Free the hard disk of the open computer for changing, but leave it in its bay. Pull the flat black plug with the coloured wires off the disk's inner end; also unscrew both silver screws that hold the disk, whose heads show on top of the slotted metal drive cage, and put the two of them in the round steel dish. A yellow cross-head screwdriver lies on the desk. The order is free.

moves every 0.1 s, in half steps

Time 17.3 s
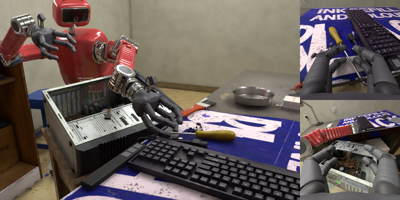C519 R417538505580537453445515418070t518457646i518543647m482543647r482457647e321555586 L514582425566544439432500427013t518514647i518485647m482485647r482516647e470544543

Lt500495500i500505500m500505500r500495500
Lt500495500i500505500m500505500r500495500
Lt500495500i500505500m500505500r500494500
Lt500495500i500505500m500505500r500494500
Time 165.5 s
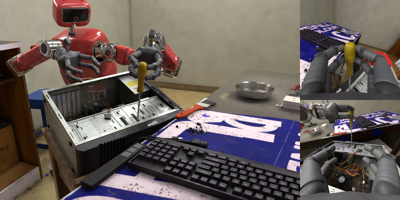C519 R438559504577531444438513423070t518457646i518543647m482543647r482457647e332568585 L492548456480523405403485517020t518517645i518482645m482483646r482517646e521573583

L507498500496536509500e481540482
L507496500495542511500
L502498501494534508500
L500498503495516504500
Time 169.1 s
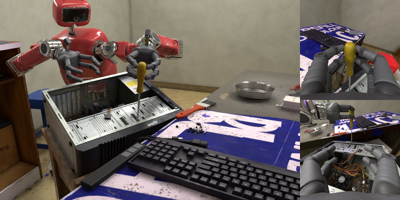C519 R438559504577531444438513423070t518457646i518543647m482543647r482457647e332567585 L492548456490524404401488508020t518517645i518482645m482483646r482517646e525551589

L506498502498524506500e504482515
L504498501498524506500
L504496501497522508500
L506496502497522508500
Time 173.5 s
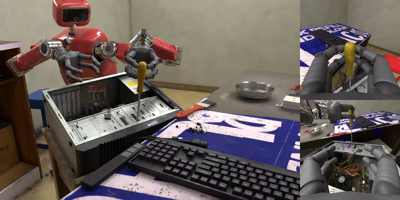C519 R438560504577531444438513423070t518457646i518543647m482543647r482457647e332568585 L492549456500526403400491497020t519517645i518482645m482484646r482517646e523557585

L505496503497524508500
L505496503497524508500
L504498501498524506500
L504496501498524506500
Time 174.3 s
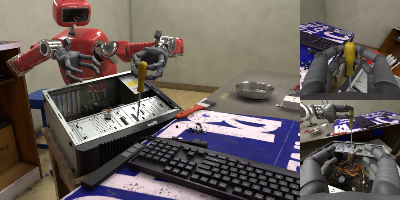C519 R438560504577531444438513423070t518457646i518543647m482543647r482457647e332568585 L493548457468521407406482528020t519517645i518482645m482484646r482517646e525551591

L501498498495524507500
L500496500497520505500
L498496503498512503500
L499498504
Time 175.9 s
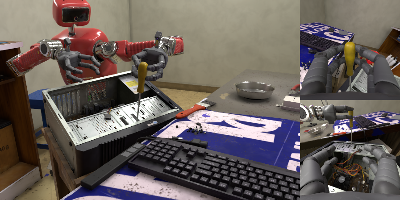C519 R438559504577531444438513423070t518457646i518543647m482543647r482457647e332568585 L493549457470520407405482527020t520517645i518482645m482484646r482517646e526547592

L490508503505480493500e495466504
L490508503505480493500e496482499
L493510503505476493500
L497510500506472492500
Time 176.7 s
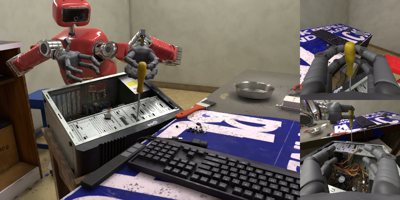C519 R438560504577531444438513423070t518457646i518543647m482543647r482457647e332568585 L492549457508525404401493490020t520517645i518482645m482484646r482517646e522562583

L493508500507456490500
R500498500 L490508497508454489500
L491508499507464490500
L493508500505474493500e464508462
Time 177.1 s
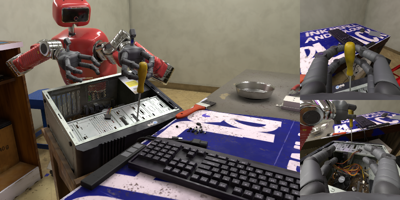C519 R438559504577531444438513423070t518457646i518543647m482543647r482457647e332568585 L492549457536527411407500463020t520517645i518482645m482484646r482517646e509576567

L496508502502486497500e484500484
Lt498474487i501537479m501537478r501463479e495500494
hold
L500508500
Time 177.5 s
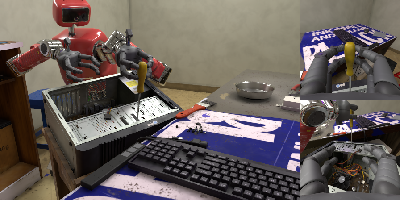C519 R438560504577531444438513423070t518457646i518543647m482543647r482457647e332568585 L491549457542527413410501457020t519517645i518482645m482484646r482517646e507576565

hold
L501500498
L502494497502504501500
L504492501500524507500
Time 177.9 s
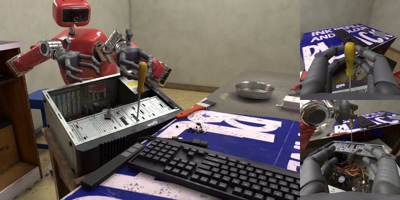C519 R438560504577531444438513423070t518457646i518543647m482543647r482457647e332568585 L491549456541528413409501458020t518517646i518482645m482484646r482517646e507576565

L508492506496546512500
L510490510492554514500
L505492506492550514500
L500494503493546513500e552384586
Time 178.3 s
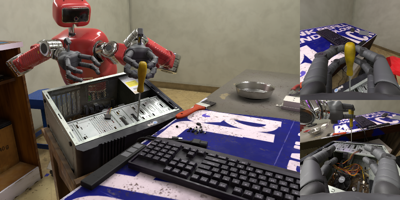C519 R438559504577531444438513423070t518457646i518543647m482543647r482457647e332568585 L492548457509526404401493489020t518517646i518482645m482484646r482517646e521564581

L502494504496544512500
L508494503496538512500e515432545
L509494501496532509500e506472522
L507496500494528508500e505500511
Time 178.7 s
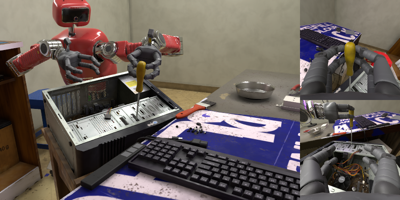C519 R438559504577531444438513423070t518457646i518543647m482543647r482457647e332568585 L492548457481523405402485516020t518517646i518482645m482484646r482517646e525549591

L507496500495524507500
L507498500497524508500
L506498499497526508500
L504498498497526508500
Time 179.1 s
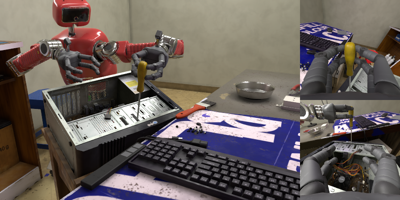C519 R438560504577531444438513423070t518457646i518543647m482543647r482457647e332568585 L493548457463519409408481533020t518517646i518482645m482484646r482517646e525553590

L501496498497522505500
L500498500498514503500
L499500502
hold
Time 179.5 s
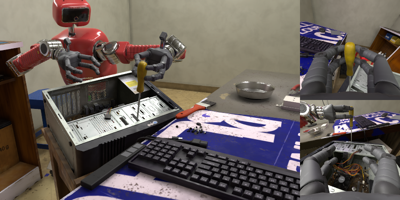C519 R438559504577531444438513423070t518457646i518543647m482543647r482457647e332568585 L493548456453517413412479543020t518517646i518482645m482484646r482517646e525556588

hold
hold
L503498502
L503500502
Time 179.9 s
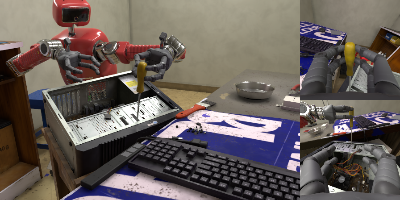C519 R438559504577531444438513423070t518457646i518543647m482543647r482457647e332568585 L493549456454517413412479543020t518517646i518482645m482484646r482517646e525556588

L503500502
hold
L500500503
L500502503
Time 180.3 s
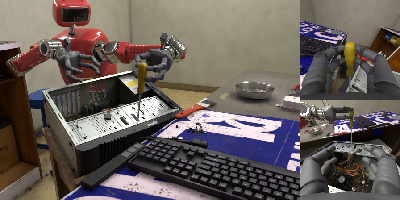C519 R438560504577531444438513423070t518457646i518543647m482543647r482457647e332568585 L493549456454517413412479543020t518517646i518482645m482484646r482517646e525555588

L499504504500496497500
L498506503502490497500
L498506503503484495500
L496506502503482495500
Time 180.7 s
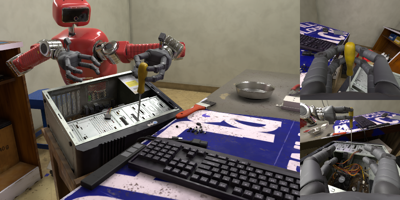C519 R438559504577531444438513423070t518457646i518543647m482543647r482457647e332568585 L493549457460518410409480537020t518517645i518482645m482484646r482517646e525553590

L496506502503482495500
L498506503505480493500
L495506504505480493500e497460508
L493506503505480493500i501537479m501537478r501462478
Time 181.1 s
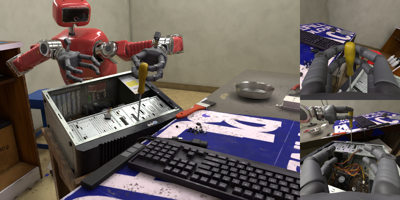C519 R438560504577531444438513423070t518457646i518543647m482543647r482457647e332568585 L493549457472520406405483525020t518517645i518482645m482484646r482517646e525546592

L492508501505480493500e497490498
L493508503505476493500
L496508502505474493500
L497508500505472493500
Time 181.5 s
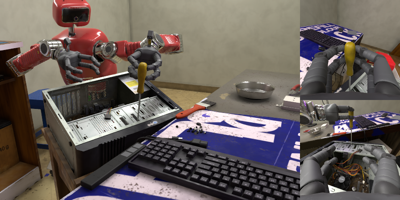C519 R438559504577531444438513423070t518457646i518543647m482543647r482457647e332568585 L492549457489523403401487508020t518517646i518482645m482484646r482517646e525547591

L496506499505472493500
L497506498506470492500
L498508499507464490500e461618428
L497508500507458490500e442608416
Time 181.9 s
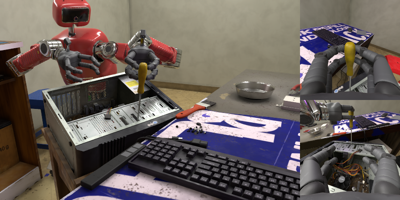C519 R438559504577531444438513423070t518457646i518543647m482543647r482457647e332568585 L492549457507526404401492490020t518517645i518482645m482484646r482517646e521564581

L493506500505456489500
L491506499505460489500
L493506500506466492500e448526446
L494506501505478493500
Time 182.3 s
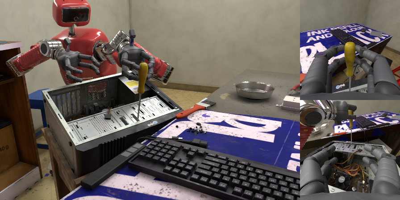C519 R438560504577531444438513423070t518457646i518543647m482543647r482457647e332568585 L492549457538528412408500461020t519517646i518482645m482484646r482517646e509576567

hold
hold
hold
L501500498
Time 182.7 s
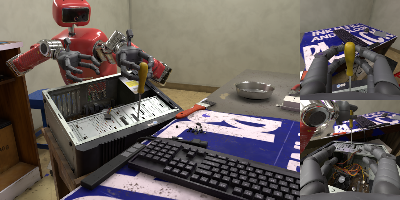C519 R438559504577531444438513423070t518457646i518543647m482543647r482457647e332568585 L492549457542527413410502457020t519517645i518482645m482484646r482517646e507576565

L502494497502504501500
L506492499498522506500
L508490506495542511500
L510490510492552514500
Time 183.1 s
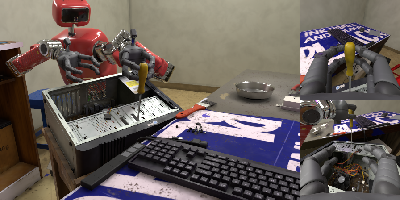C519 R438560504577531444438513423070t518457646i518543647m482543647r482457647e332568585 L493549456528528408405498470020t518517645i518482645m482484646r482517646e513573571

L505490506493546513500
L500492503495536511500
L499494502496528509500
L503496502497526508500e516436539
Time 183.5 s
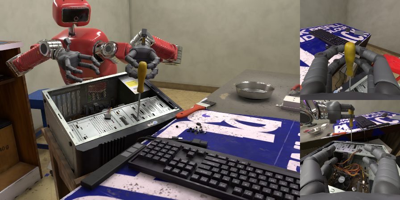C519 R438559504577531444438513423070t518457646i518543647m482543647r482457647e332568585 L492548457500525403401490497020t518517646i518482645m482484646r482517646e524556586

L506496502498524506500
L506496502498524506500
L503496502497524508500e504476515
L505496503495524507500
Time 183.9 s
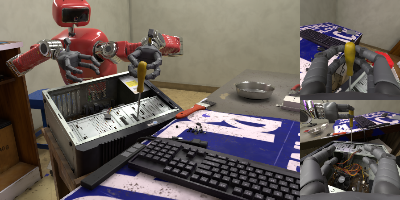C519 R438559504577531444438513423070t518457646i518543647m482543647r482457647e332568585 L492548457483524404402485514020t518517646i518482645m482484646r482517646e525549591

L506498502495524507500
L507498500498524506500
L506498499498524506500
L503498500497524508500
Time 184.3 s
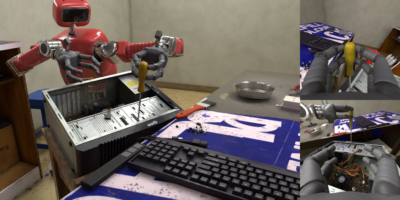C519 R438560504577531444438513423070t518457646i518543647m482543647r482457647e332568585 L493548457466520408407482530020t518517646i518482645m482484646r482517646e525551591

L501498498495524507500
L501498498497520505500
L500500500498512503500
hold
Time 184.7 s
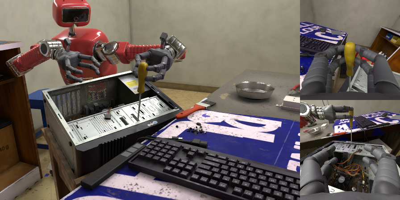C519 R438560504577531444438513423070t518457646i518543647m482543647r482457647e332568585 L493549456454517413412479543020t518517646i518482645m482484646r482517646e525556588

hold
hold
hold
hold
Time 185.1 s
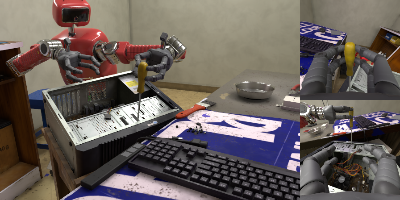C519 R438560504577531444438513423070t518457646i518543647m482543647r482457647e332568585 L493549456453517413412479543020t518517646i518482645m482484646r482517646e525556588

L500500503
L500504503
L499506504501496498500
L498506503502490497500
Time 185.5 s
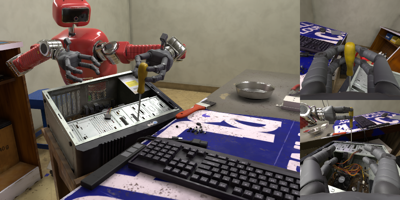C519 R438559504577531444438513423070t518457646i518543647m482543647r482457647e332568585 L493549457454517413412479542020t518517646i518482645m482484646r482517646e525555589

L498506503503484495500
L499506502503482495500
L498506503503482495500
L496506502505482493500
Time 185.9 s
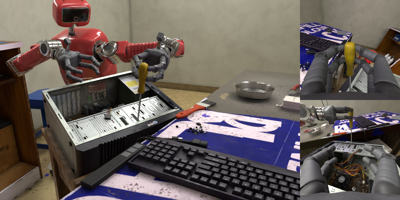C519 R438560504577531444438513423070t518457646i518543647m482543647r482457647e332568585 L493549457466519408407481531020t518517645i518482645m482484646r482517646e526550591

L498506503505482493500
L496506502503482495500
L493506503505482493500e489444505
L489506502505482493500e492474497
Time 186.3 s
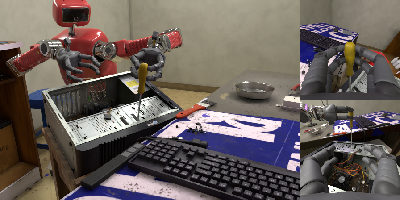C519 R438559504577531444438513423070t518457646i518543647m482543647r482457647e332568585 L493549457478522405403484518020t518517646i518482645m482484646r482517646e524539593

L494508501505480493500
L497508500505476493500
L497506500505474493500e501546478
L497506500505472493500
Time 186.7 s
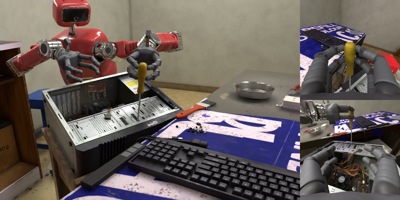C519 R438560504577531444438513423070t518457646i518543647m482543647r482457647e332568585 L492549457495525403401489503020t518517646i518482645m482484646r482517646e524544590

L497506500505472493500e491524471
L500506503505472493500
L499506502506468492500e475436480
L497506500504462491500e457400474
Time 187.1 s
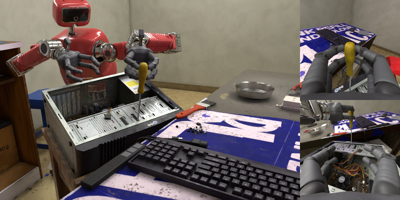C519 R438559504577531444438513423070t518457646i518543647m482543647r482457647e332568585 L493549457515527405402494483020t518517645i518482645m482484646r482517646e521542585

L493506500505458489500
L493506500506466492500
L496506499505474493500e451442470
L499506502502484497500
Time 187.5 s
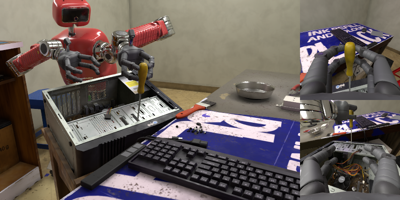C519 R438559504577531444438513423070t518457646i518543647m482543647r482457647e332568585 L492549456539528412408501460020t518517646i518482645m482484646r482517646e511525579

hold
hold
hold
L502498501
